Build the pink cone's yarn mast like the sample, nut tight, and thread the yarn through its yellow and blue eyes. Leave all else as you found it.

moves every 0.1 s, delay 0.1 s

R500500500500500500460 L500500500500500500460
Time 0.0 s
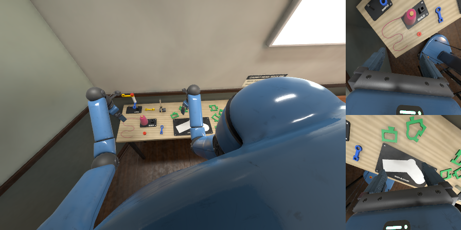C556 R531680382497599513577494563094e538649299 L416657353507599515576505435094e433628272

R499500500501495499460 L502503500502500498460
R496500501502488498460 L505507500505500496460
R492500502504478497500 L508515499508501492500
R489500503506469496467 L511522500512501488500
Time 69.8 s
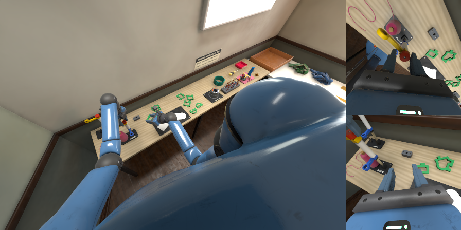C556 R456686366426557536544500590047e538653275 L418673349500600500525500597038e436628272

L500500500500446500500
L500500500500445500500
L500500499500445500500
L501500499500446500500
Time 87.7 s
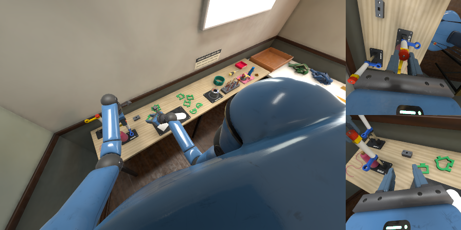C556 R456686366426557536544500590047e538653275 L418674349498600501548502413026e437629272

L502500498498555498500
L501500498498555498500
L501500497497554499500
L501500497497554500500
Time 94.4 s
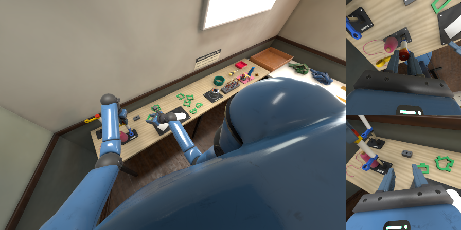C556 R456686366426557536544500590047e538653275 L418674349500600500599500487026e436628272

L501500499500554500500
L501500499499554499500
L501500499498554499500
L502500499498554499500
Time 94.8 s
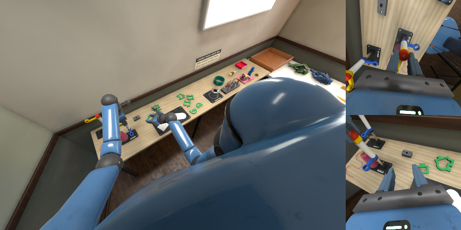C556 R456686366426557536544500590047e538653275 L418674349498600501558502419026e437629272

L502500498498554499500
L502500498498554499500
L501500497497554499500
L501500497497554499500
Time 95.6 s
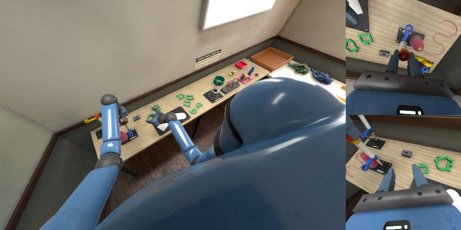C556 R456686366426557536544500590047e538653274 L418674349499600501415500447026e436628272

L500500495499556500500
L499500496499556501500
L499500498499556501500
L500500499499557500500
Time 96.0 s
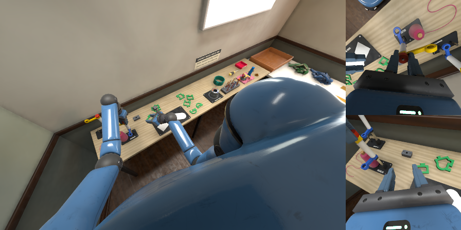C556 R456686366426557536544500590047e538653275 L418674349499600500403499525027e436629272

L502500500500557500500
L503500500500556500500
L504500499499557500500
L504499498499556500500
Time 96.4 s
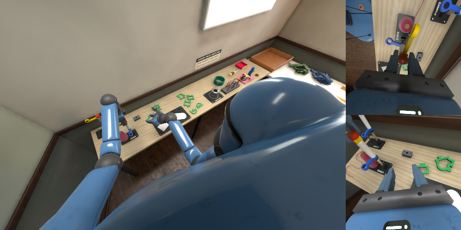C556 R456686366427558536544500590047e539653274 L418674349499600501453499589027e437629272

L504499497499553499500
L503499496498534499500
hold
L501499496499504500500
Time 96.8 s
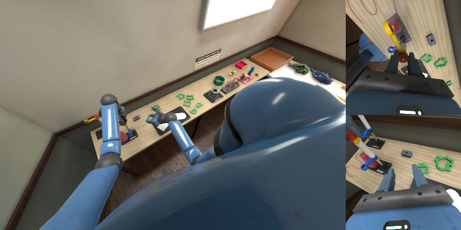C556 R456686365426557536544500590047e538653274 L418674349499600501519499598027e436628271

hold
hold
L501499495499502500517
hold
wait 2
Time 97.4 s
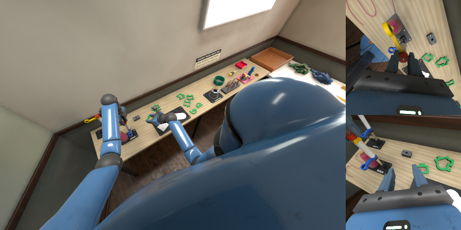C556 R456686365426557536544500590047e538653274 L418674349499600501520499598026e436629271

hold
L500499499
hold
hold
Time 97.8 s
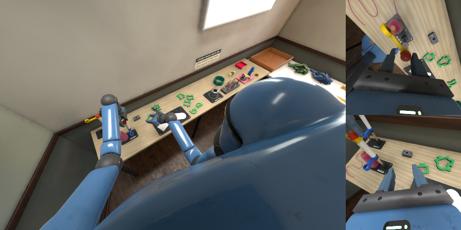C556 R456686366426557536544500590047e538653275 L418674349499600500522500598043e436629272

hold
hold
L500499499500500500460
L500499499500500500460
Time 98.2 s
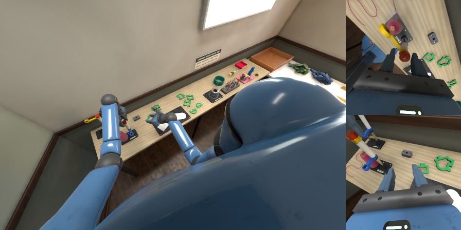C556 R456686366426557536544500590047e538653274 L418674349499600500522500597043e436629272

L500499499500500500460
hold
hold
L500500500500500500471
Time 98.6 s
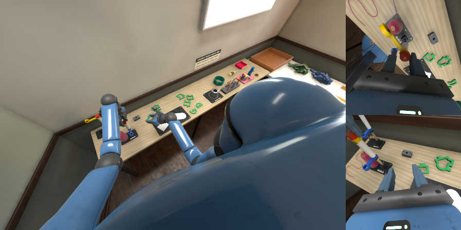C556 R456686366426557536544500590047e538653275 L418674349499600500522500597029e436629272

hold
hold
hold
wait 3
L499500500500522500500
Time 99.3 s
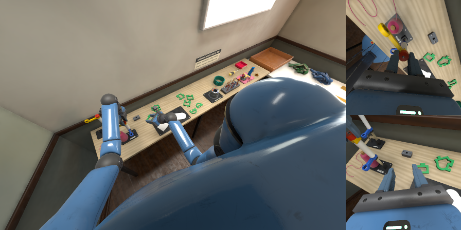C556 R456686366426557536544500590047e538653275 L418674349499600500522500597027e436628272

L499500500500544500500
L499500499499553500500
L499500497498551500500
L500500496499533500500
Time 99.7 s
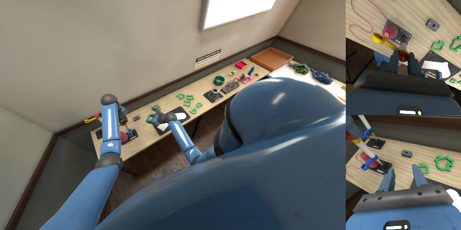C556 R456686366426557536544500590047e538653274 L418674349499600501567500574027e436628272

L499500496499513500500
L499500497499504500500
hold
L499500497499501500517
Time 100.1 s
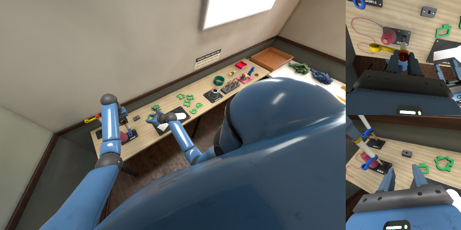C556 R456686366426557536544500590047e538653274 L418674349500600501585500553027e436628272

hold
hold
hold
hold
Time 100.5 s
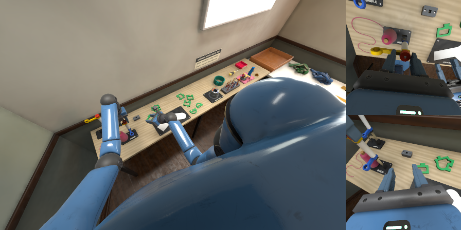C556 R456686366426557536544500590047e538653274 L418674349500600500585500552044e436628272

hold
hold
hold
hold
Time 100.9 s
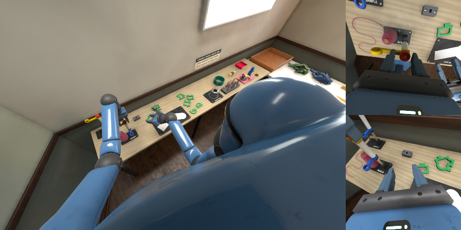C556 R456686366426557536544500590047e538653275 L418674349500600500585500552044e436628272

L501500500
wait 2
L500499500
hold
L500498500
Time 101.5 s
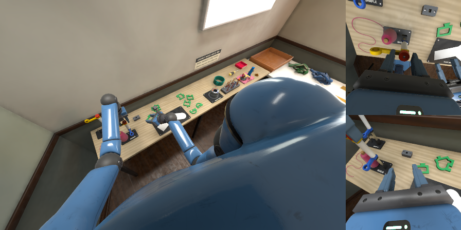C556 R456686366426557536544500590047e538653275 L418674349500600500585500552044e436628272

L500493500
L500486499500499500480
L499481496502494500500
L497481493504486500500
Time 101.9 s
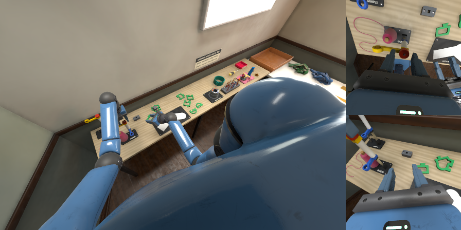C556 R456686366426557536544500590047e538653275 L418670349500600500584500554044e436628273

L495490487506474500500
L493500482508464499500
L492506480509461497500
L492506480510460495500
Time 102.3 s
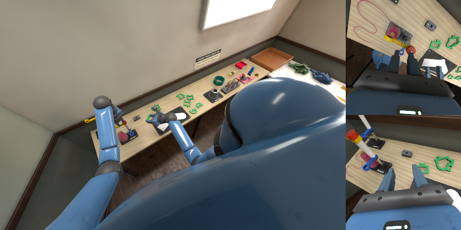C556 R456686366426557536544500590047e538653275 L415667343498599511554492584024e436634265

L491507480509459494500
L492508480508459493500
L491510481506459492500
L491513481505459491500
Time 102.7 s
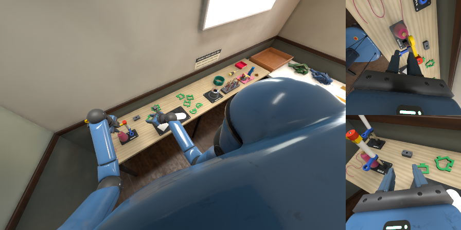C556 R456686366426557536544500590047e538653275 L412670334497597523494477597024e437643252

L490515481503458490500
L490516481501457489500
L489518481499458489500
L489519481498458489500
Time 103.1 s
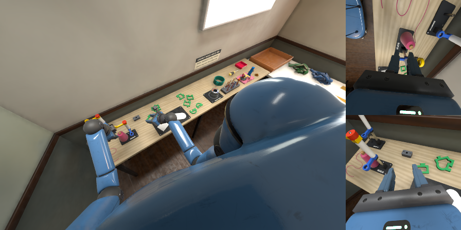C556 R456686366426557536544500590047e538653275 L407677325497597524433480572024e438647243

L489519482497458490500
L490520482497457491500
L490520482497457492500
L490520482497458492500
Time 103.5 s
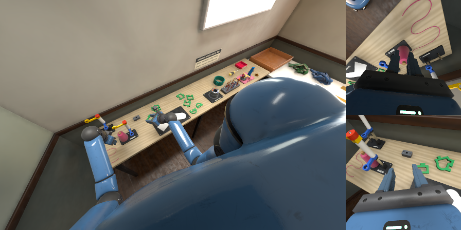C556 R456686366426557536544500590047e538653275 L402686317497598519401494516024e438649237

L489520482497458492500
L489519482497457493500
L489519482497457494500
L490520481497457495500
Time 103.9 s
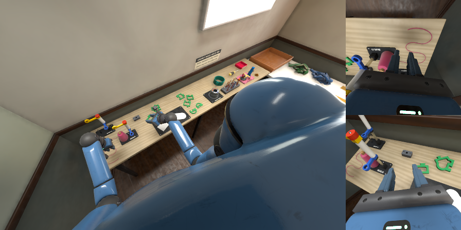C556 R456686366426557536544500590047e538653275 L398695309498599513412505453024e438650234

L489519481497457496500
L489519482497457496500
L490519482496457496500
L490519482496457497500
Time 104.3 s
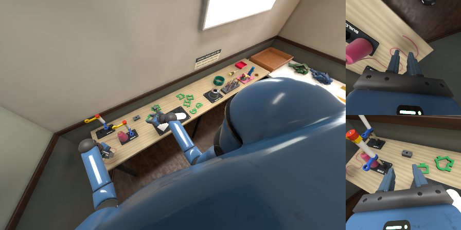C556 R456686366426557536544500590047e538653275 L393703301499600507460506409024e437650231

L490518484497461498500
L492515486497466499500
L494511489498474500500
L496508492499482500500
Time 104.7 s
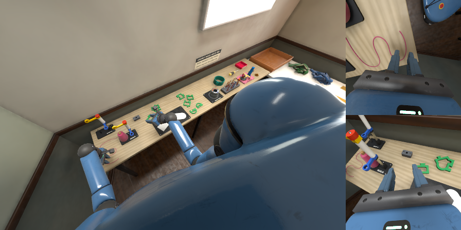C556 R456686366426557536544500590047e538653275 L389711294500600501515501401024e437650230

L497504495499489500500
L498502498499494500500
hold
hold
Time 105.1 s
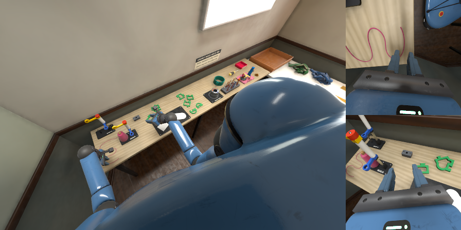C556 R456686366426557536544500590047e538653275 L388713293500600500530500405024e436650229

hold
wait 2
L503505500500498500500
L505511501500495500500
L506516502501494500500
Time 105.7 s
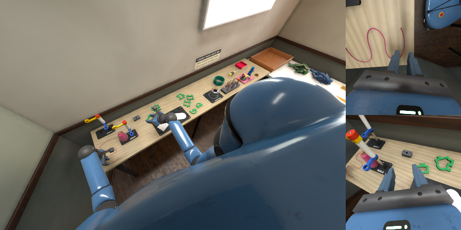C556 R456686366426557536544500590047e538653275 L389715293500600500532500405024e437650229

L506518502501494499500
L505517501500495499500
L502513501
L500508500
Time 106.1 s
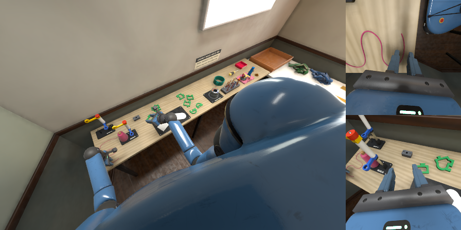C556 R456686366426557536544500590047e538653275 L391722293500600500539500408024e437650230

L500505500
L500503500
L501502500500500500476
L501502500500500500500
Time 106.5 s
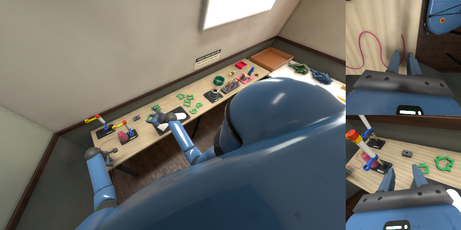C556 R456686366426557536544500590047e538653275 L390724294500600500540500408024e436650230

hold
hold
hold
hold
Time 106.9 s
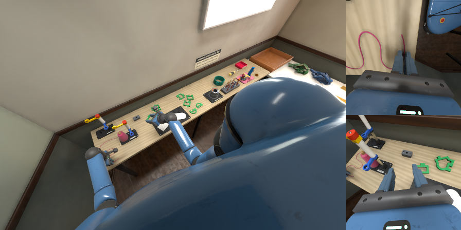C556 R456686366426557536544500590047e538653275 L391724294500600500540500408003e437650230

hold
hold
R497500499506496497476 L500494500
R495499496514491493500 L500486501
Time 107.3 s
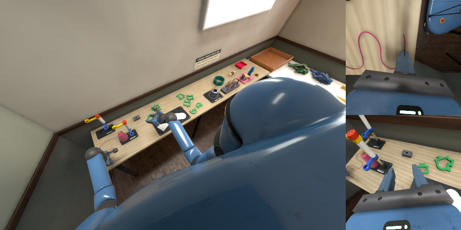C556 R456686366426557536543499590047e538653275 L391723294500600500540500408001e437650230

R492497493522485489500 L499475502501502499500
R490496491528480485500 L498468504502505498500
R489497490531477483500 L496466511504511495500
R489497490532476482500 L494468519506518492500
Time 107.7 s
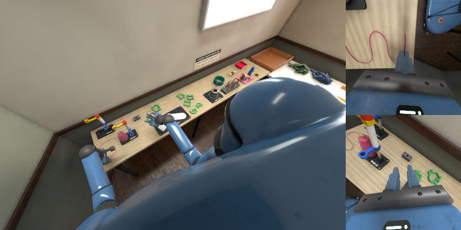C556 R452685363428558539516460590023e538653273 L390712295503600502534501406001e437651229

R488497491532476482500 L491468526510525490500
R487497491532476481500 L490467531513529489500
R488497491532476481500 L490467535515530490500
R488496490532476481500 L492468537517529491500
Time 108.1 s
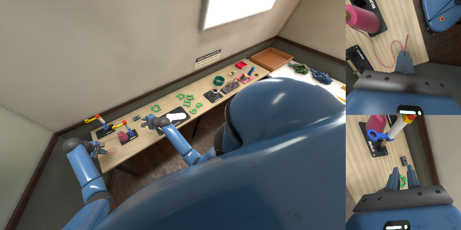C556 R447683358430558541470424557023e539653273 L386697307521597514497515401001e428647237

R488496490532476480500 L495468540518528492500
R489496490532476480500 L497468544520528493500
R489496491531476480500 L499469547521526494500
R488497490531476479500 L501470548522524495500
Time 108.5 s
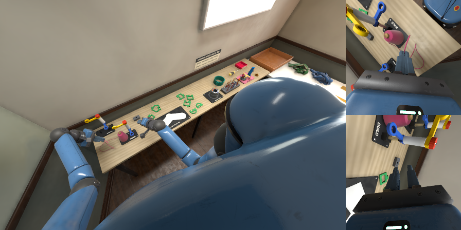C556 R442682354432558544435424500023e539653273 L384683326541587528460544420001e416637249

R488497490530476479500 L502472548522523496500
R488496490530476479500 L504474546521520497500
R488496491530476478500 L509480538516514498500
R489497490530475478500 L514488528510508499500
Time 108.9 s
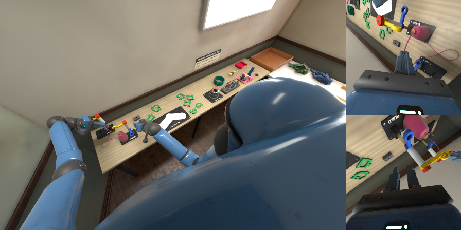C556 R436680350434559547426462445023e538653273 L386672346557574537443568454001e405622263

R490497490530475478500 L515495518505504500500
R489496490530476478500 L513499511502501500500
R488496490529476477500 L508500505
R488496490529476477500 L504500502
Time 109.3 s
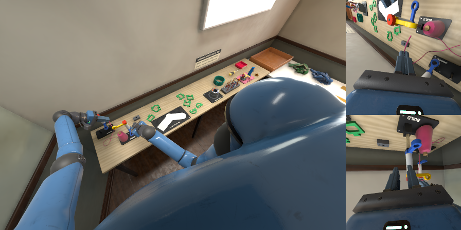C556 R431679345436559550449517416023e536653274 L391670354559571539441571462001e405616269

R488496490529476476500
R488497490529476476500
R488497490528476476500
R489496490528476475500 L501499500
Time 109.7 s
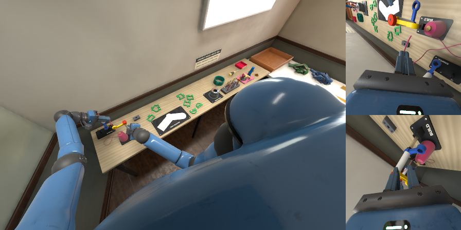C556 R426678341439558553496565424023e533653274 L392670354559571539441571461001e406617269

R489496490528476475500
R488497490527476475500
R488497490527476475500
R488496490527475474500
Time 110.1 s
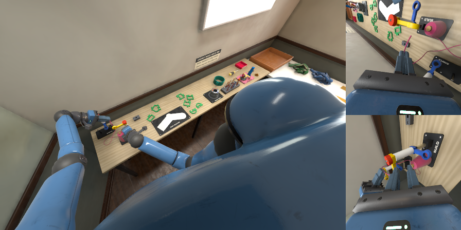C556 R420676337441558556547581465023e529653275 L392670354559571539441571461001e406617269

R488496490527476474500
R488496490527476474500
R489496490526476473500
R489496491526477474500
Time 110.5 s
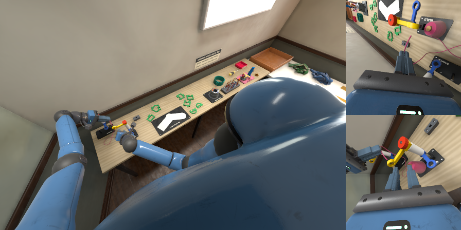C556 R415675332444558559579558519023e525652276 L392670354559571539441571461001e406617269

R489496491524478475500
R491497491521480477500
R493497494516485483500
R495499496511490488500 L500500500
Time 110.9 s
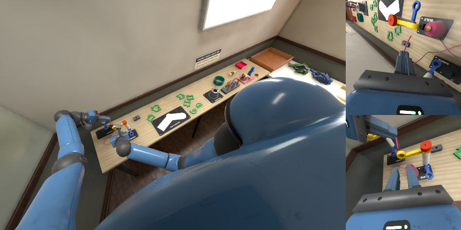C556 R411673329445557561580514558023e520651276 L392670354559571539441571461001e406617269

R497499498507494492500
R498499498504496496500
hold
hold
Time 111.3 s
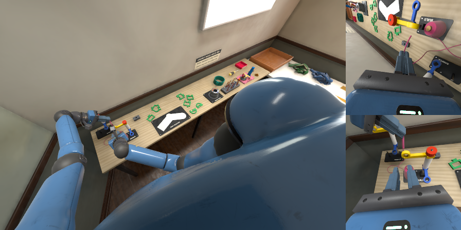C556 R409673328446557562575500566023e519651275 L392670354559571539441571461001e406617269

hold
hold
hold
hold
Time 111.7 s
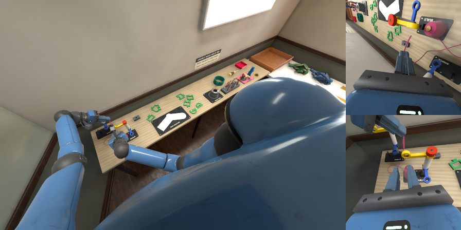C556 R409673328446557562575500566023e519651275 L392670354559571539441571461001e406617269

hold
hold
hold
L504502498
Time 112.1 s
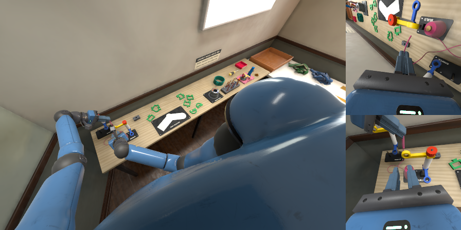C556 R409673328446557562575500566023e519651275 L392670354559571539441571461001e406617269

L508504495
L510505493
L508504492
L507503492
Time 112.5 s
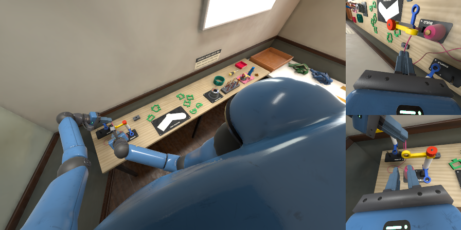C556 R409673328446557562575500566023e519651275 L395671352559571539441571461001e408621266

L506503491
L506503491
L506504490
L506504490
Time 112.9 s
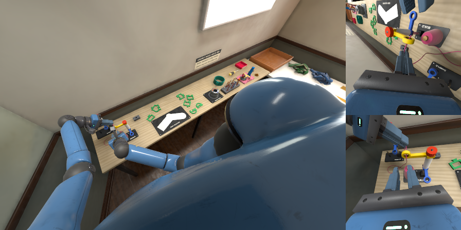C556 R409673328446557562575500566023e519651275 L398673348559571539441571461001e411627263

L505503492
L504501495
L502501497
L501501498
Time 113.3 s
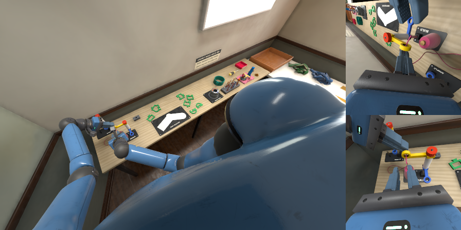C556 R409673328446557562575500566023e519651276 L400674345559571539441571461001e414630259

hold
hold
hold
hold
